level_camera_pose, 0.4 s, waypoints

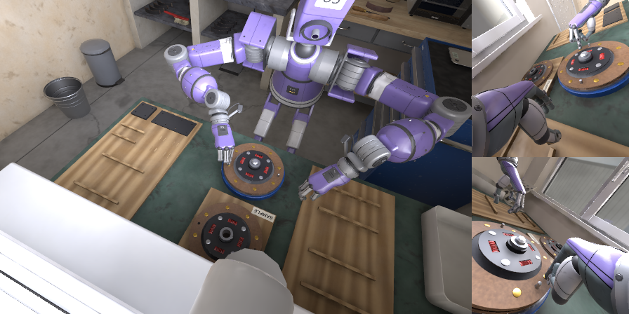R 21 677 473, 6 93 -37, 18 -37 -91, 0, tips 21 44 80, 17 47 124, 6 44 74, -10 40 66. L 296 657 352, 0 100 0, 93 0 36, 43, tips 14 -18 124, 23 -75 126, 6 -76 126, -10 -40 66. Base. Camera 730, 6 80 59, 100 -7 0
R505669368506593463518463409000t500500500i500500500m500500500r500500500 L574664338500600500593500536043t500500500i500500500m500500500r500500500 B500500500

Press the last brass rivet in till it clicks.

R505675369507593465518464408000i500503501r500499501 Li500499500
